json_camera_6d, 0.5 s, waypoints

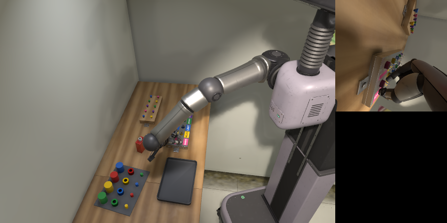R 51 124 1153, 79 34 51, -21 -64 74, 10, tips 13 24 105, 13 55 106, 6 37 56, -8 35 50. Base. Camera 889, -6 -75 -66
{"arm": {"position": [0.051, 0.124, 1.153], "rotation": [-0.582, 0.690, 0.430, -0.207, -0.637, 0.742], "gripper": 0.010, "thumb": [0.013, 0.024, 0.105], "index": [0.013, 0.055, 0.106], "middle": [0.006, 0.037, 0.056], "ring": [-0.008, 0.035, 0.050]}, "base": [0.000, 0.000, 0.000]}

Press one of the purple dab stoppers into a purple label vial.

{"arm": {"position": [0.024, 0.070, 1.156], "rotation": [-0.657, 0.718, 0.231, -0.399, -0.591, 0.701], "gripper": 0.014, "thumb": [0.013, 0.021, 0.104], "index": [0.013, 0.059, 0.106], "middle": [0.006, 0.036, 0.061], "ring": [-0.008, 0.034, 0.055]}, "base": [0.000, 0.000, 0.000]}
